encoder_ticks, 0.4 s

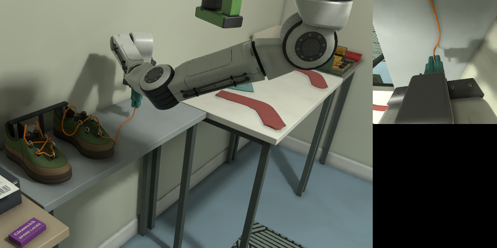R joints -47 59 67 68 -51 -94 -143, 900 114 63, 5 2 -100, 75 66 5, 5. Torso joints 450. Camera -203 718 664, 70 -54 -47, -56 -82 10
1509,2714,2815,2826,1469,979,418,5,450

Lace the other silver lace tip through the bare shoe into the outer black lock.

1273,2699,2909,3145,1437,902,555,0,450
